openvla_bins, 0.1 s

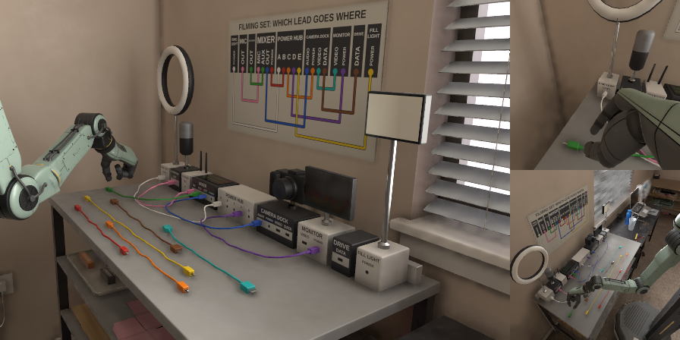R -466 21 1488, -37 75 56, 77 -9 63, 6, tips 19 38 148, 21 74 150, 8 52 89, -14 48 80. Base. Camera 1217, 3 -98 -22

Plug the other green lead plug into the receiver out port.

128 128 128 128 128 128 13 128 128 128 128 128 128 128 128 128 128 128 128 128 128 128
